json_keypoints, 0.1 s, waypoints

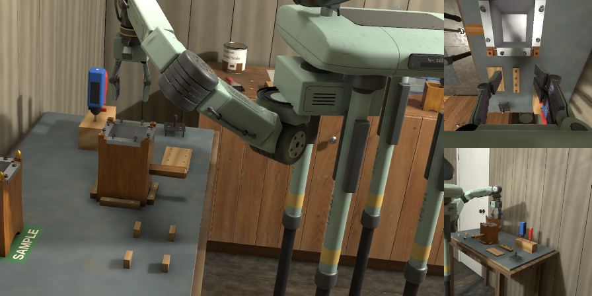R 564 -187 254, -1 -3 -100, 97 -26 -1, 62. Base. Camera 743 1423 816, -24 -89 -39, -97 21 10
{"arm": {"points": [566.0, -183.6, 373.5, 524.7, -176.6, 253.8, 603.9, -198.0, 253.4]}, "base": [0.0, 0.0, 0.000]}

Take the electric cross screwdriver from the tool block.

{"arm": {"points": [594.3, -285.0, 386.8, 555.0, -274.2, 266.7, 634.2, -295.9, 266.9]}, "base": [-0.3, 0.0, 0.000]}
